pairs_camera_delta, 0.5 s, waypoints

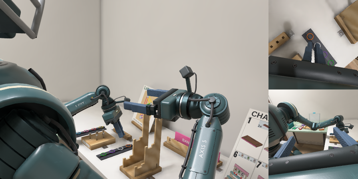R 18 26 658, -83 -10 56, 56 -28 78, 110. L -58 201 1044, 38 91 14, -21 23 -95, 9. Base. Camera 530, 3 -97 -25

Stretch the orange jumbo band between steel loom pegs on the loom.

R: position x=+0 y=+0 z=+0 | L: position x=+32 y=+48 z=+7 rotation rx=+0.0 ry=+0.0 rz=+0.1 grip=+1 | base forward=+0 left=+0 turn_left=+0.0
